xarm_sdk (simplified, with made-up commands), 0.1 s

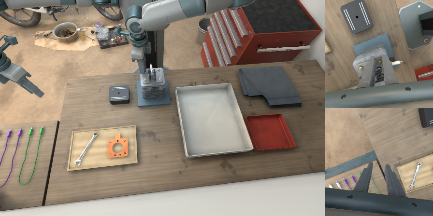R 558 -511 227, 0 0 -100, 52 85 0, 33. L 450 -63 184, 0 0 -100, -97 23 0, 18. Base. Camera 973 -44 813, -43 7 -90, 12 99 2
right.set_servo_cartesian([558.4, -511.0, 227.1, -180.0, 0.0, 148.6])
right.set_gripper_position(220)
left.set_servo_cartesian([450.1, -62.6, 184.1, -180.0, 0.1, -103.1])
left.set_gripper_position(120)
base.move(0.0, 0.0, 0.0)

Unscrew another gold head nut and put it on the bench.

right.set_servo_cartesian([558.5, -511.3, 226.7, -179.9, 0.0, 148.6])
left.set_servo_cartesian([445.9, -59.8, 184.1, -180.1, 0.2, -140.6])
base.move(-0.1, -0.2, 0.0)
